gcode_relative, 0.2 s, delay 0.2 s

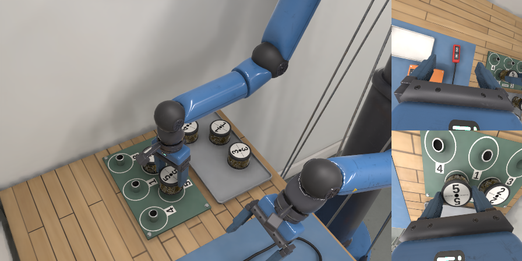R 527 -151 889, 0 0 -100, 39 -92 0, 68. L 502 173 998, 58 -6 -81, 9 -99 14, 94. Base. Camera 811 471 1792, -34 -59 -73, -88 47 3

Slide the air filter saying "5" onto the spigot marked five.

T1 G91 G1 X-0.7 Y0.5 Z-4.7 A0.0 B0.0 C0.0 S59.8
